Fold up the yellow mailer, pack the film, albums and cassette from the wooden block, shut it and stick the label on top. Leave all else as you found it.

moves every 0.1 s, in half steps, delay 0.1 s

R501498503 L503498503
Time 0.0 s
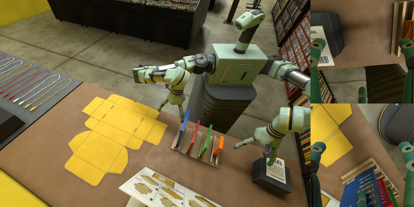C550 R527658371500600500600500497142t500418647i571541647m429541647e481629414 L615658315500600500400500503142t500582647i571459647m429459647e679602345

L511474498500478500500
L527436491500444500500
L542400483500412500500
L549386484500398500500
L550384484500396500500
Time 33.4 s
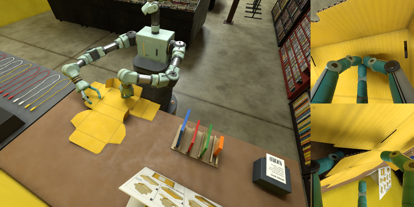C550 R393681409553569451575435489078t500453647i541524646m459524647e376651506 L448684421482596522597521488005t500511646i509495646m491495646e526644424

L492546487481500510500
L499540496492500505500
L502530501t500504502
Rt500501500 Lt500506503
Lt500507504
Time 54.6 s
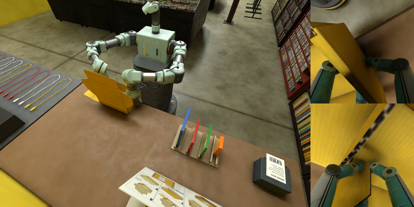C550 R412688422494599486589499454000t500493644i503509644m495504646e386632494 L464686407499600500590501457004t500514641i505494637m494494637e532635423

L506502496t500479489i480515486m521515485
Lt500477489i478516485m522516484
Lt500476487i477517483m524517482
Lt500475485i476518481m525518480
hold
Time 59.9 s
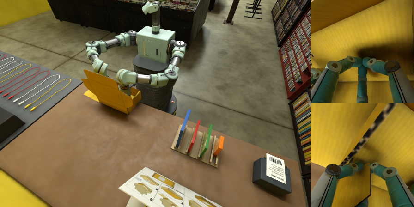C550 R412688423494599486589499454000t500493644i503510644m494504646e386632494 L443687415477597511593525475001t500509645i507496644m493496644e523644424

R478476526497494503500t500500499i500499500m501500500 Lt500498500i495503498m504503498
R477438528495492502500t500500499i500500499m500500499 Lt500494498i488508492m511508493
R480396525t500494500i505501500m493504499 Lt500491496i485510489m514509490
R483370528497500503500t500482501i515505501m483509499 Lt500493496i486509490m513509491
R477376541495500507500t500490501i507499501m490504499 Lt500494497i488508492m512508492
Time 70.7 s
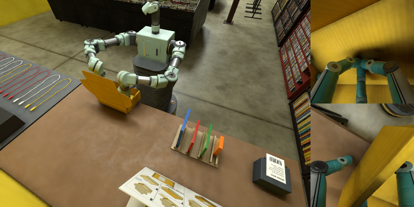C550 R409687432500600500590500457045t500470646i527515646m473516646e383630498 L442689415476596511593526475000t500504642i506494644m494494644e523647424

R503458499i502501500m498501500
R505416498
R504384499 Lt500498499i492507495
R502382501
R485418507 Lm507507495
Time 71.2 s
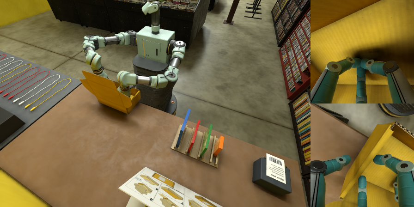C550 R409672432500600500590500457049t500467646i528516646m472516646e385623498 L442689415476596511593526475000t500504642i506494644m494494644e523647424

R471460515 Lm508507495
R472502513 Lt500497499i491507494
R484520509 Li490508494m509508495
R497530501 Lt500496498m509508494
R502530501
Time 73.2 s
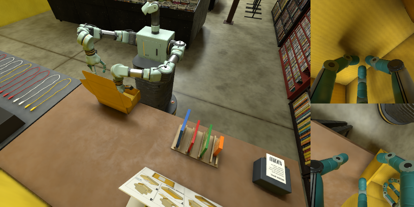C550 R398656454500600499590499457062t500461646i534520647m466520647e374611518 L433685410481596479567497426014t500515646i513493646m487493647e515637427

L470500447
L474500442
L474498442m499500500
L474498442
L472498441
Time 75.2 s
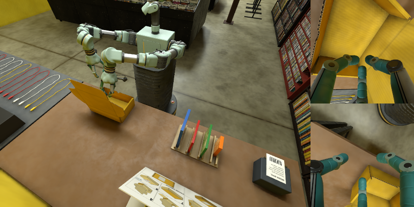C550 R398656454500600500590500457062t500461646i534520647m467520647e374611519 L428657401479594472558489419014t500515647i513492646m487492647e507617435

L504496501
hold
R503496503
R505494504
hold
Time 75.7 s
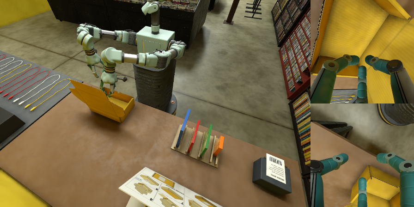C550 R398656454500600500590500457062t500461646i534520647m467520647e374611519 L428657401479594472558489419014t500515647i513492646m487492647e507617435

hold
hold
R486500546494506504500 L558498500499494502500t500503500i503498501m497499500
R468502588488514509500 L610498497501486503500t500512500i510494501m490494500
R454502626483520511500 L655498495501480503500t500519500i517490501m483490500
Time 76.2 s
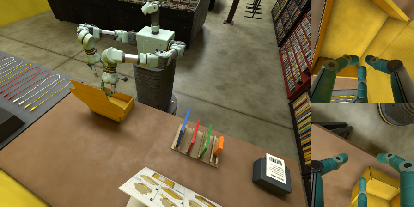C550 R396656458499600498590500456062t500461646i534520647m467520647e373611520 L432658401480594472559489420017t500516647i514492646m486492647e508617434

R457500631481522512500 L660496499503480503500t500520500i518490500m482490500
R455502630483522511500 L661498497503478503500e646516466
R454504628483520511500 L660500494503478503500m493496500
R454504628483520511500 L658502492504478501500
R456504620485520512500 L660502492502478501500
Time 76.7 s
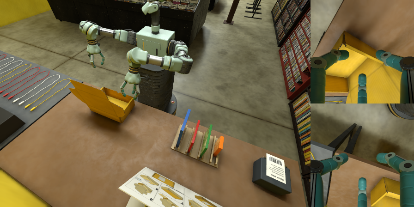C550 R385657486489598485581500442062t500461646i534520647m467520647e363618551 L466657400481593470572492431060t500538647i533481647m467481647e542618424

R473502586491514507500 L660500494501478503500
R489500543 L659504496501478503500
R498498510499502502500 L658512493503480503500
L656520493504480501500
L655526495504478501500
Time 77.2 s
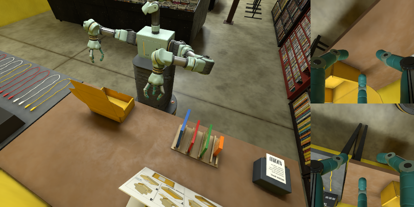C550 R380658499483597480577500436062t500461646i534520647m467520647e362625570 L501659398484593468582494443061t500538647i533481647m467481647e574622427

L653530496504478501500
L653536496503478503500
L651540495501480503500
L651540495501478503500
L651540495501478503500
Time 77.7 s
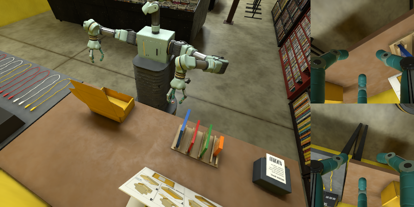C550 R380658499483597480576500436062t500461646i534520647m467520647e362625570 L534667397487594467590497457061t500538647i533481647m467481647e602630439

R502498501 L651540495501478503500
L651540495501480503500
L649538494502480501500
L640536495502480501500
L599524498502484501500
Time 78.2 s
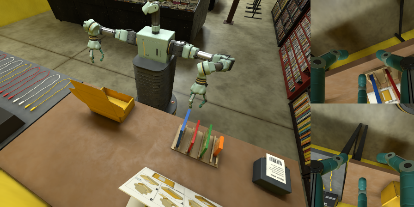C550 R380657499483597480576500436062t500461646i534520647m467520647e362624570 L567676395491594467596499472061t500538647i533481647m467481647e622638458

hold
L512500502500498500500
hold
hold
hold
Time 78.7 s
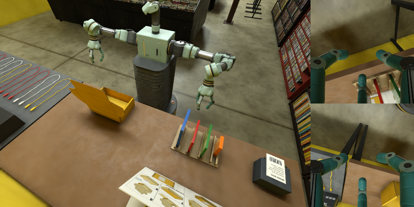C550 R380658499483597480576500436062t500461646i534520647m467520647e362624570 L577679395492594467597500477061t500538647i533481647m467481647e627640465

hold
R499498504 L499496502
R497498503 L499494502
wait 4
R501492503 L501492503
R501482503e501482498 L501482503e499484497
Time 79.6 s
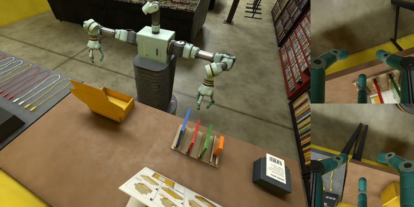C550 R380658499483597480576500436062t500461646i534520647m467520647e362625570 L577678395492594467597500477061t500538647i533481647m467481647e627640465

R501468503e501468498 L501468503e499470497
R499456502e499454497 L499456502e499454497
R499446502e499448496 L499446504e499448497
R499436502e499442496 L499436502e497444497
R501434503e501440496 L499432502e498442495
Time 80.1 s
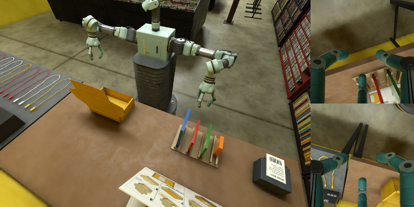C550 R380651499483597480576500436062t500461646i534520647m467520647e362618570 L577672395492594467597500477061t500538647i533481647m467481647e627634465

R501436503e501440496 L501434503e497444497
R501446503e501446498 L501444503e499446497
R499448502e499448497 L501448503e499448497
R499444502e499446496 L499446502e499446497
R499442502e499444496 L499442502e499446497
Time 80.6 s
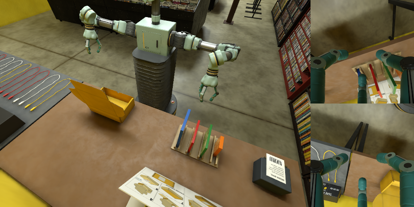C550 R380638499483597480576500436062t500461646i534520647m467520647e362605570 L577658395492594467597500477061t500538647i533481647m467481647e627621465

R501442503e499444496 L499442502e499444497
R501446503e501446498 L501444503e499446497
R501446503e501448498 L501446503e499448497
R501448503e501450498 L501446503e499450497
R501448503e499452497 L499448502e499450497
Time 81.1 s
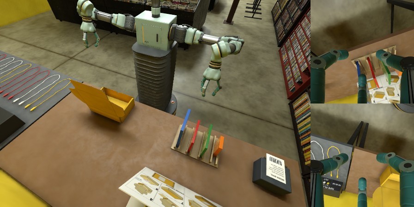C550 R380625499483597480576500436062t500461646i534520647m467520647e362593570 L577646395492594467597500477061t500538647i533481647m467481647e627609465

R501448503e499450497 L499448502e499450497
R499450502e499450497 L499448502e499448497
R499448502e501448498 L501448503e499448497
R499448504e501448498 L501448503e499448497
R501452504e501450498 L501452503e499450497
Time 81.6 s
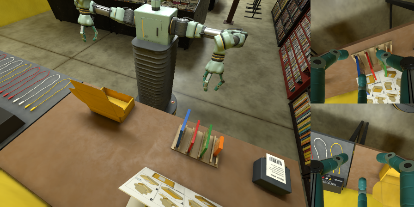C550 R380614499483597480576500436062t500461646i534520647m467520647e362582570 L577635395492594467597500477061t500538647i533481647m467481647e627598465

R501462503e498456499 L499460502e500452500
R501476503e498470499 L499474502e500466500
hold
hold
hold
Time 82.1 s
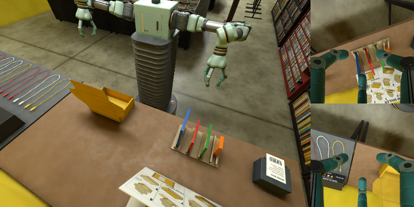C550 R380607499483597480577500436062t500461646i534520647m467520647e362574570 L577628395492594467597500477061t500538647i533481647m467481647e627589465

L501496503
hold
hold
B502500498
B511502492
B523504484
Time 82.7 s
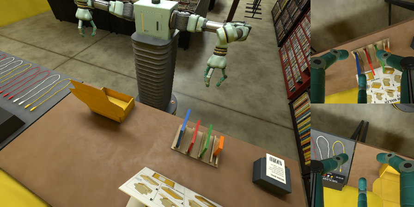C550 R380607499483597480576500435062t500461646i534520647m467520647e362574570 L577628395492594467597500477061t500538647i533481647m467481647e627590465

B536507475
B545508469
B551509465
B551508464
B547508466
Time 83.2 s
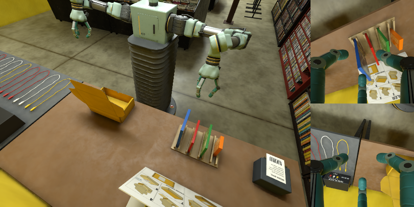C550 R371607492481597482570500429062t500461646i534520647m467520647e359574565 L558629371489594468595500468061t500538647i533481647m467481647e614590437

B540507471
B529505479
B516503489
hold
hold
